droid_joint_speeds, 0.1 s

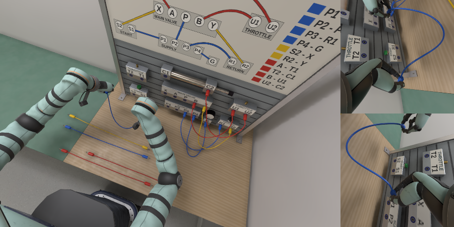R joints 67 24 -21 96 68 -120 25, 623 -110 167, 30 -39 -87, 68 73 -9, 2, tips 12 29 104, 14 50 105, 5 38 53. L joints 68 30 -22 93 76 -119 23, 626 137 164, 25 39 -89, -65 75 15, 1, tips 12 -31 104, 13 -52 105, 6 -37 54. Torso joints 183. Base. Camera 262 -249 809, 50 8 -86, 33 -94 11

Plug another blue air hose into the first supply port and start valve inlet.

[-0.15, 0.27, 0.29, -0.03, 0.38, 0.57, -1.19, 1.00, 0.000, 0.000, 0.000, 0.000, 0.000, 0.000, 0.000, 0.000, 0.000, 0.21, -0.35, -0.11, -0.34, -0.11, 0.62, -0.87, 1.00, 0.000, 0.000, 0.000, -0.004, 0.009, -0.001, 0.000, 0.000, 0.000, 0.000, 0.000, 0.000, 0.00]
